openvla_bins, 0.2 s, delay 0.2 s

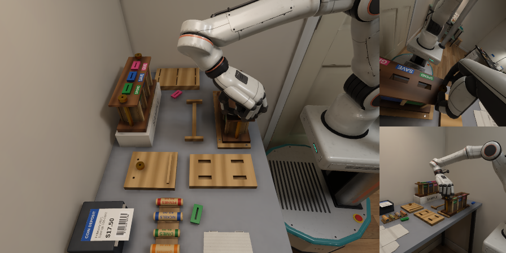R 168 -31 688, 7 67 74, 95 17 -24, 9, tips 24 45 154, 25 87 155, 9 64 89, -14 61 80, -31 59 72. Base. Camera 620, -3 -68 -73

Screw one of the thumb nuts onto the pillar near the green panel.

128 128 128 128 128 128 0 128 126 128 128 129 128 128 128 128 128 128 128 128 128 128 128 128 128
